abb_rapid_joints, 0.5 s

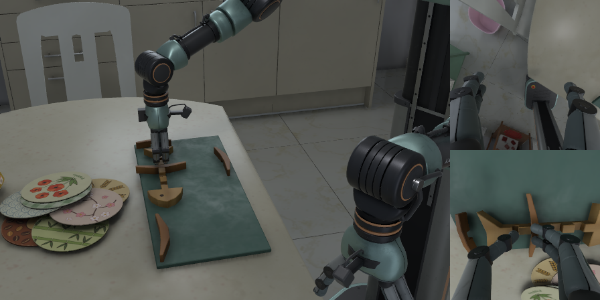R joints -10 38 78 39 -71 -64, 339 -498 52, -1 -1 -100, 55 83 -2, 19, tips 0 -19 145, 12 17 147, -12 18 146. L joints 24 0 77 0 -101 90, 544 237 182, 0 0 -100, 0 -100 0, 126, tips 0 75 145, 12 -74 147, -12 -74 147. Torso joints 867. Base. Camera 1083 527 773, -60 -63 -49, -72 69 0
T_ROB_R: MoveAbsJ [-10.2,38.3,78.2,39.4,-71.1,-63.8], vmax, fine, tool0;
T_ROB_R: g_MoveTo 19.4;
T_ROB_R: Set_thumb [0.0,-18.8,145.4];
T_ROB_R: Set_index [11.5,17.4,147.0];
T_ROB_R: Set_middle [-11.5,18.1,146.3];
T_ROB_L: MoveAbsJ [23.9,0.0,77.2,-0.1,-101.2,90.0], vmax, fine, tool0;
T_ROB_L: g_MoveTo 126.1;
T_ROB_L: Set_thumb [0.0,75.1,145.4];
T_ROB_L: Set_index [11.5,-74.1,146.5];
T_ROB_L: Set_middle [-11.5,-74.1,146.5];
Set_torso [866.9];
Set_base [0.0,0.0,0.0];

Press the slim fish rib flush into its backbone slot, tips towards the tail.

T_ROB_R: MoveAbsJ [-9.5,37.3,76.2,38.7,-70.3,-64.9], vmax, fine, tool0;
T_ROB_R: g_MoveTo 20.1;
T_ROB_R: Set_thumb [0.0,-18.2,145.4];
T_ROB_R: Set_index [11.5,17.9,146.9];
T_ROB_R: Set_middle [-11.5,17.8,146.2];
T_ROB_L: MoveAbsJ [24.0,-0.1,77.1,-0.2,-101.1,90.0], vmax, fine, tool0;
